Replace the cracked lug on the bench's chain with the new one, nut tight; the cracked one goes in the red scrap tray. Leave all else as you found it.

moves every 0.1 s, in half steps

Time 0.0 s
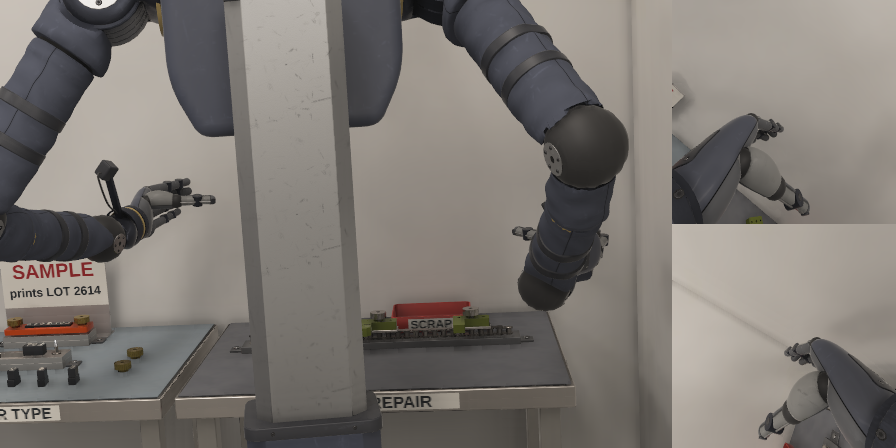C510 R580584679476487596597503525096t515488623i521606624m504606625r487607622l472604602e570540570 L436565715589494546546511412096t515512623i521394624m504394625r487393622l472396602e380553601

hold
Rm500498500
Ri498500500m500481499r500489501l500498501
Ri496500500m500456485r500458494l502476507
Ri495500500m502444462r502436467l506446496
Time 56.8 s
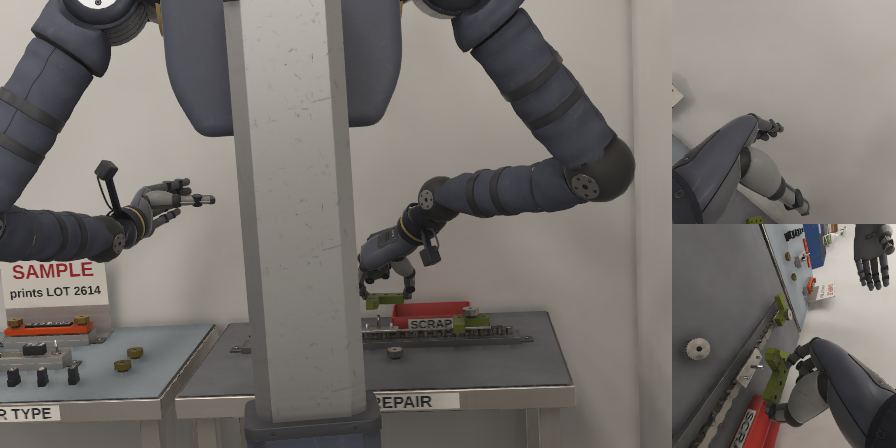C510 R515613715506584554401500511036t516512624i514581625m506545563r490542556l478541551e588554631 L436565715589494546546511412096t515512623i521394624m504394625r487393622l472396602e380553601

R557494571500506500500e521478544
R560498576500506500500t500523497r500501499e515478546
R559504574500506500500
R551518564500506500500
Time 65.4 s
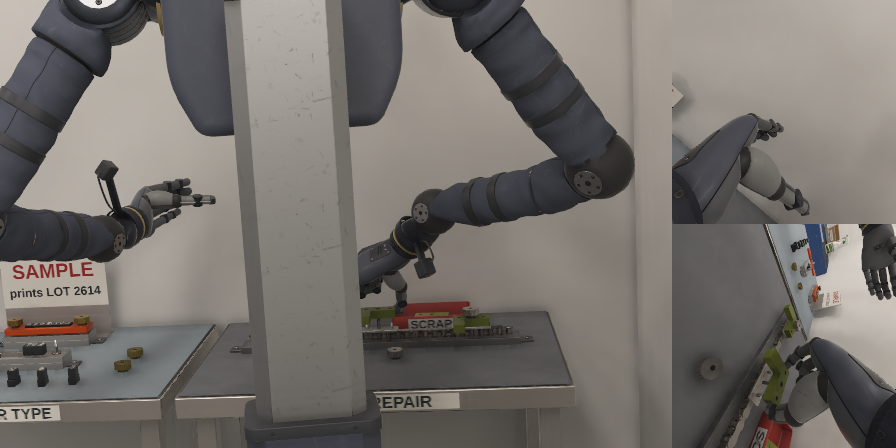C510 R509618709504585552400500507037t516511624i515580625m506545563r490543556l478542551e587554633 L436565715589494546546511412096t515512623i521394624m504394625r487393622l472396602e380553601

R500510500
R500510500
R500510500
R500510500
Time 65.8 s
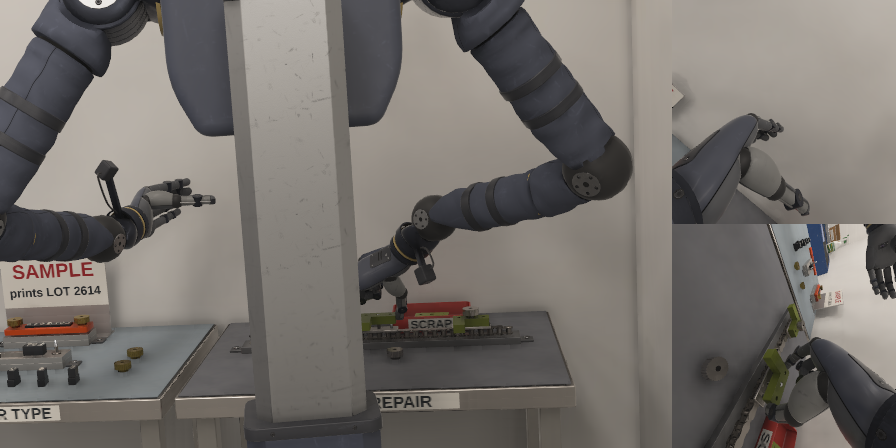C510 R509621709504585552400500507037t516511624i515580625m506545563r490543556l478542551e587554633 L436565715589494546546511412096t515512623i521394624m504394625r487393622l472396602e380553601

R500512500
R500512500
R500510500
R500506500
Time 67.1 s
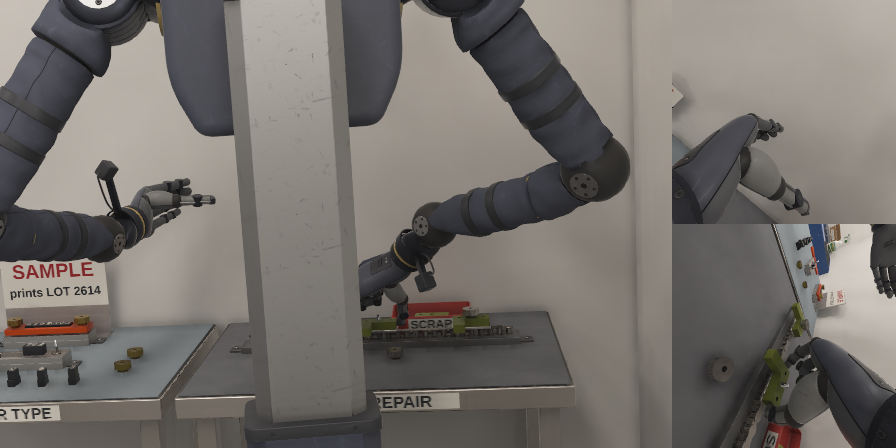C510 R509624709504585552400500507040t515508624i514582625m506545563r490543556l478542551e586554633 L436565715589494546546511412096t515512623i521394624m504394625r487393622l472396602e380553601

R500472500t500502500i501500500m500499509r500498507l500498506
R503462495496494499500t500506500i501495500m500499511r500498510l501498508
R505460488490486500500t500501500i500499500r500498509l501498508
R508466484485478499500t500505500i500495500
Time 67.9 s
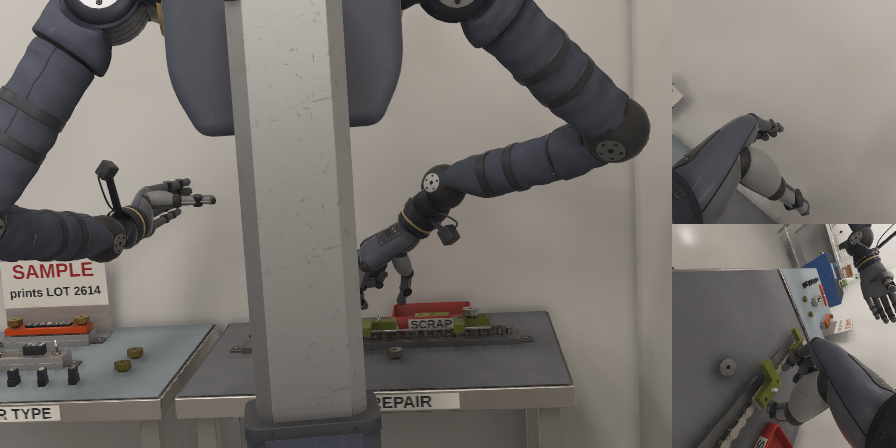C510 R512613702495593535402503480031t515514624i515577625m506544574r490540566l479539560e596543647 L437565716589494546546511412096t515512623i521394624m504394625r487393622l472396602e380553601

R508502475478470493500t501508499i501491499m500500499r500500499l500500499
R509502477477472491500t501500500i500499500m500500501r500500501
R507502478477472491500t500501500i500502500l500500499
R506504476477470491500m500500501r500500501l500500501
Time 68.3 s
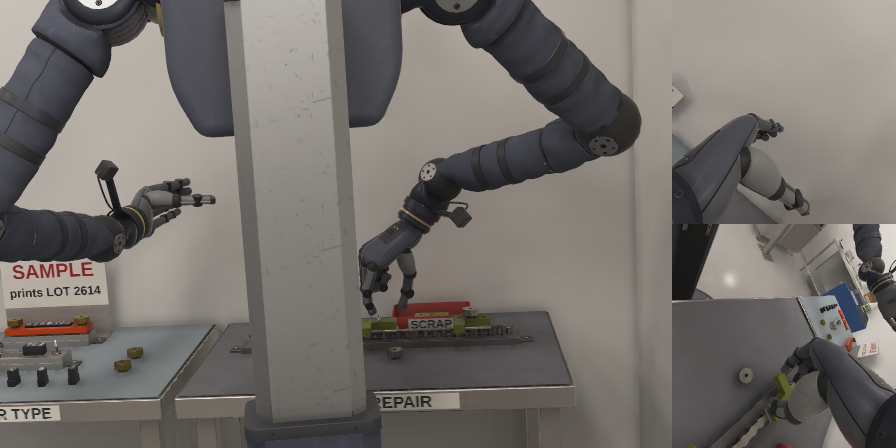C510 R514614696495598518409503458027t516517624i515574625m506544574r490540566l479539559e595541654 L436565715589494546546511412096t515512623i521394624m504394625r487393622l472396602e380553601

R506504476479470491500l500500501
R507510478482472492500
R507518480482476492500
R504526484486484495500
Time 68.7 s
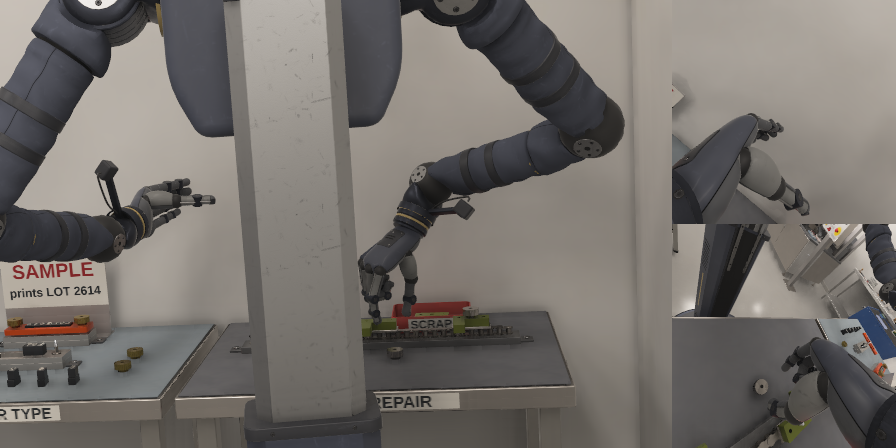C510 R515617690499600502420501440028t515517624i515577625m506544575r490540567l479539560e590543660 L436565715589494546546511412096t515512623i521394624m504394625r487393622l472396602e380553601

R501530496
R501524498
R500510500
R500502500
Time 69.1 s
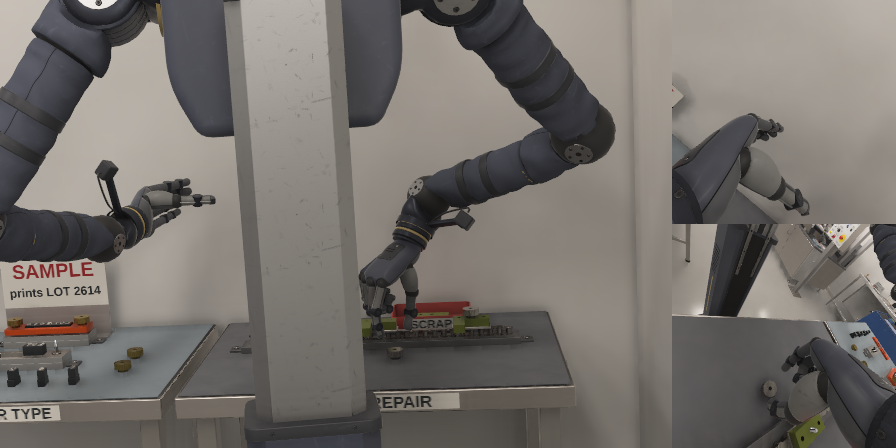C510 R515621689500600500422500437028t515517624i515577625m506544575r490540567l479539560e587545660 L436565715589494546546511412096t515512623i521394624m504394625r487393622l472396602e380553601

hold
Rt500502500i500499500
R500508502t500503500i500498500r500500499
R500522502t500501500i500499500
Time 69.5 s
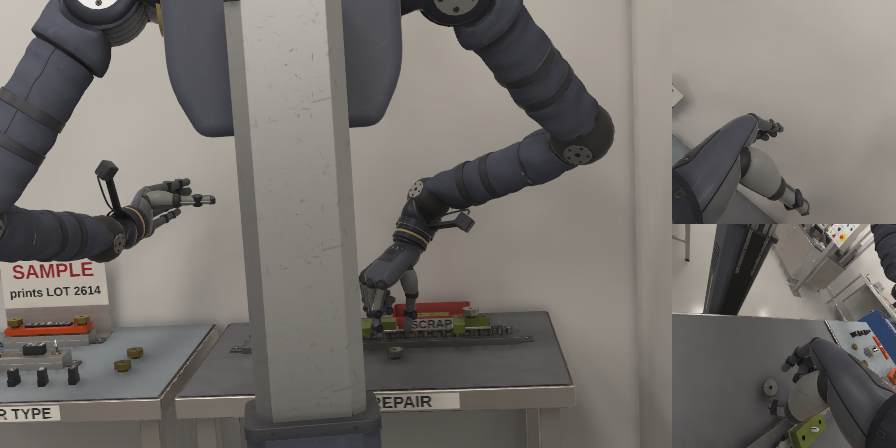C510 R516623690500600500422500438026t515519624i515575625m506544575r490540566l479539560e587545660 L436565715589494546546511412096t515512623i521394624m504394625r487393622l472396602e380553601

R498530500t500503500i500497500
R500530500t500509499i500491499m500500497r500500498l500500498
R500528500t500504500i500496500m500500499r500500501l500500499
R500526500t500509500i500490500m500500501r500500501
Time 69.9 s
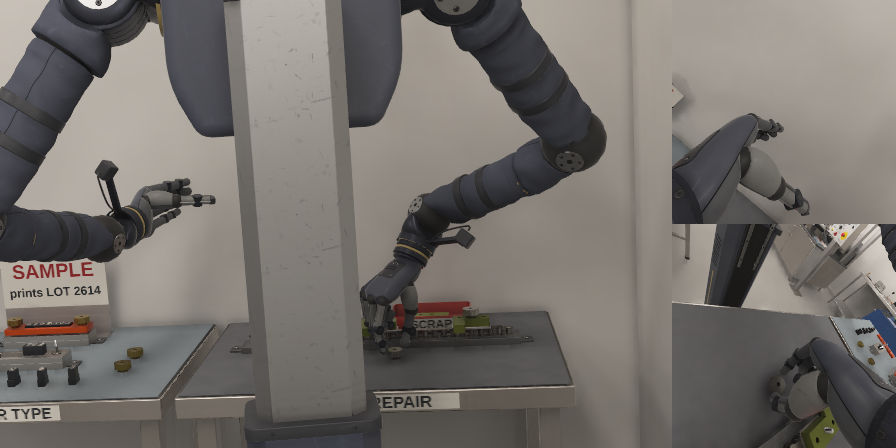C510 R515629690500600500422500438017t515525624i515570625m506544573r490540565l478539559e584547660 L436565715589494546546511412096t515512623i521394624m504394625r487393622l472396602e380553601

R500516500t500503500i500497500m500500501r500500501
R500506498t500499500i499500500m500500501l500500501
Rt500501500i500498500
Rt500508498i501491498m500500498r500501498l501500499
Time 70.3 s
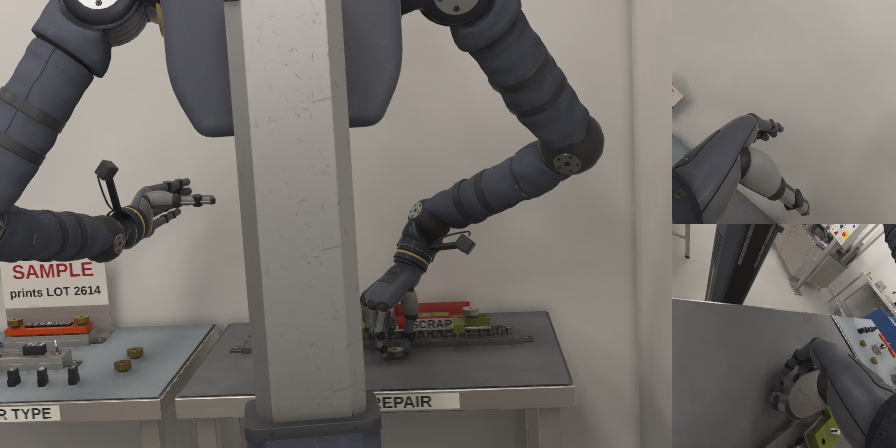C510 R515631689500600500422500438014t515526624i515567625m506543574r490540566l478539560e583548660 L436565715589494546546511412096t515512623i521394624m504394625r487393622l472396602e380553601

Rt501515496i502484496m500500497r500500497l501500497
Rt501516495i502484495m500500497
Rt501516496i502484495m500500497r500500497l501500497
Rm500500497r500500497
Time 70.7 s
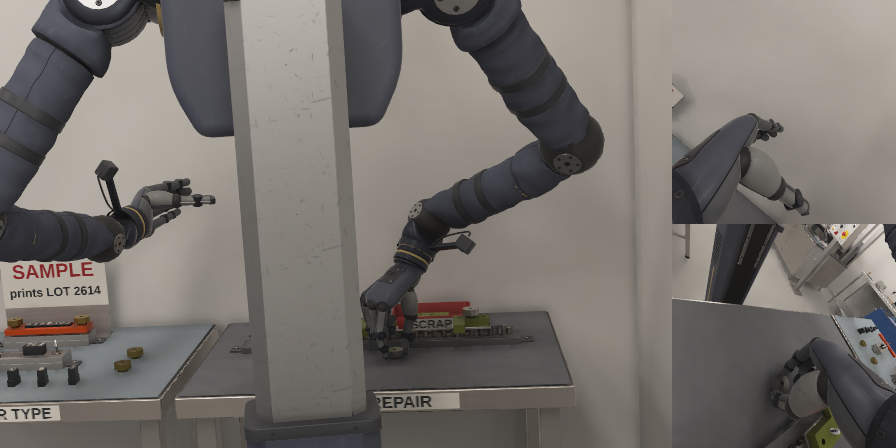C510 R515631689500600500422500438011t515529624i515565625m506544570r490540562l479539556e583548660 L436565715589494546546511412096t515512623i521394624m504394625r487393622l472396602e380553601

R500486500500498500500m500500497l501501498
R500470500500496500500m500500497r500500497l500500498
R500454502500488500500
R500442502500478500500m500500497r500500497l500500498
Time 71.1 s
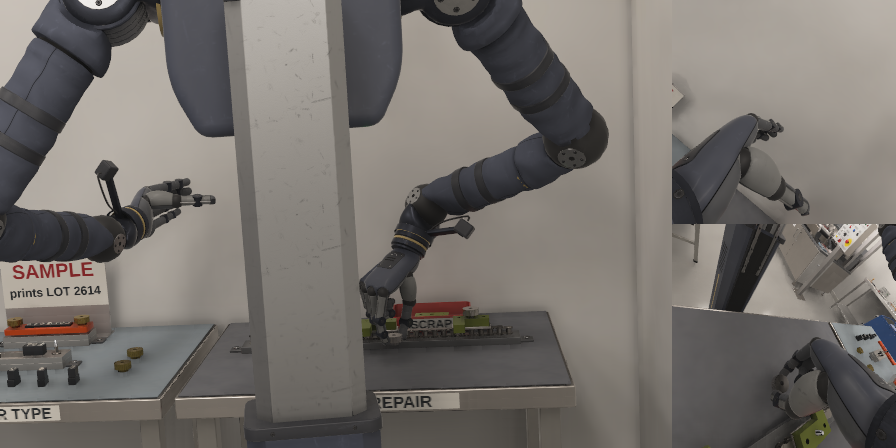C510 R515623690500600500426500432011t515529624i515565625m506544567r491540559l479539554e585546661 L436565715589494546546511412096t515512623i521394624m504394625r487393622l472396602e380553601

R497442511500470498500
R492452525500464498500m500500497r500501498l500501498
R484470545498462500500
R480488563498464500500
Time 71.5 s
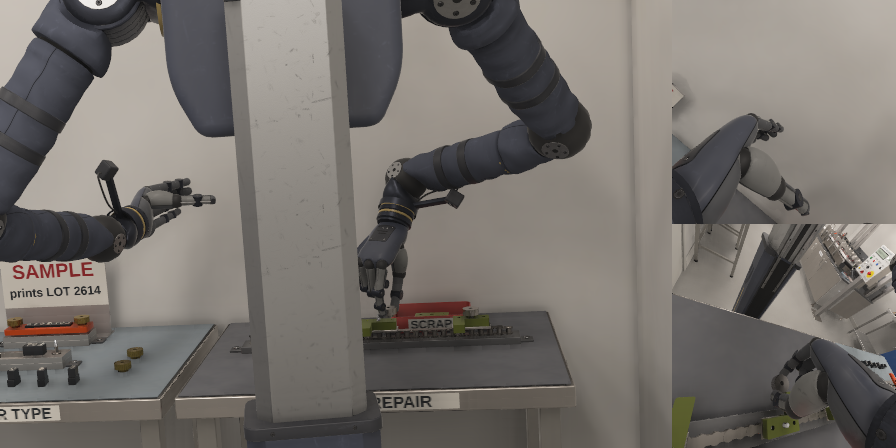C510 R513614697500600500447500415011t515529624i515565625m506544564r491541557l479540552e581543669 L437565715589494546546511412096t515512623i521394624m504394625r487393622l472396602e380553601

R480496569500466500500m500501499r499501499l500501499
R483500564500468500500
R486504545500476498500
R493508522501484498500r500502499l500501500
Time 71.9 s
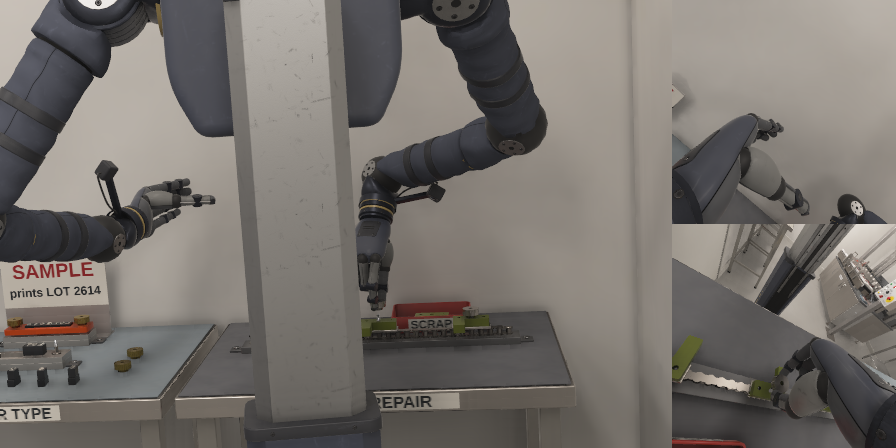C510 R510615709500600499466499406011t515529624i515565625m506545563r490541557l478541551e567542681 L436565716589494546546511412096t515512623i521394624m504394625r487393622l472396602e380553601

R498508509502490500500
hold
hold
hold
hold
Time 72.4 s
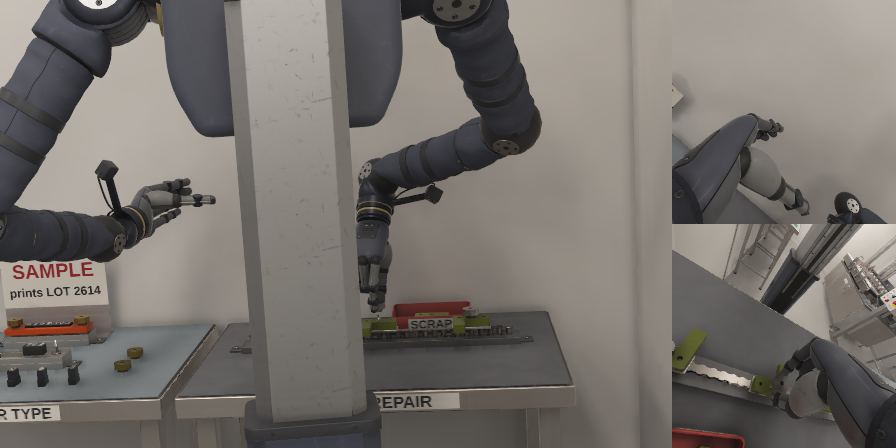C510 R510616709500600500469500405011t515529624i515565625m506545563r490543556l478542551e565542682 L437565715589494546546511412096t515512623i521394624m504394625r487393622l472396602e380553601

R500502500
R502508500
R502510500
R502510500
